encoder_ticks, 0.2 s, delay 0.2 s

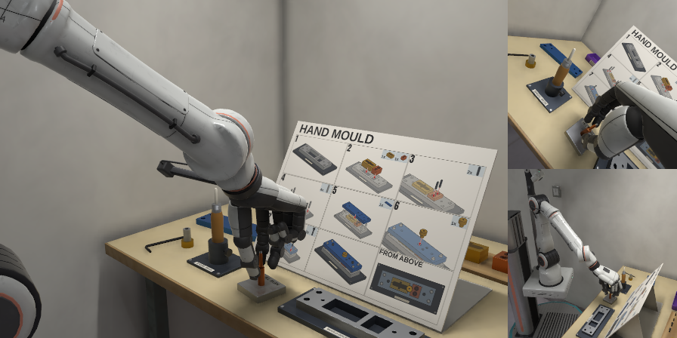R joints 35 -11 138 42 27 -74, 477 -182 57, 6 -1 -100, 99 -14 6, 23, tips 21 44 176, 34 88 178, 9 90 177, -14 57 93, -30 55 84. Torso joints 321. Base. Camera -320 -501 466, 89 37 -26, 37 -93 -2
2441,1926,3616,2523,2350,1209,23,21,44,176,34,88,178,9,90,177,-14,57,93,-30,55,84,321,0,0,2048

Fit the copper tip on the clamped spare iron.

2440,1937,3625,2571,2332,1167,11,22,50,177,34,80,178,9,83,178,-14,57,94,-30,55,85,321,0,0,2048
